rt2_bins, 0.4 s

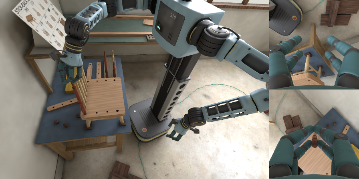R 634 60 1143, 42 24 -87, 50 -87 0, 0, tips 19 -7 130, 19 6 131, -19 13 132, -19 -11 132. L 198 381 864, 15 -15 -98, 71 71 0, 50, tips 19 33 131, 19 -33 131, -19 -33 131, -19 33 131. Base. Camera 580 531 1595, -33 -54 -77, -90 43 9

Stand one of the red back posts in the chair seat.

0 128 128 122 128 128 128 255 128 128 128 128 128 128 128 128 128 128 128 128 128 128 128 128 128 128 142 128 128 128 128 128 128 128 128 128 128 128 128 128 128 128
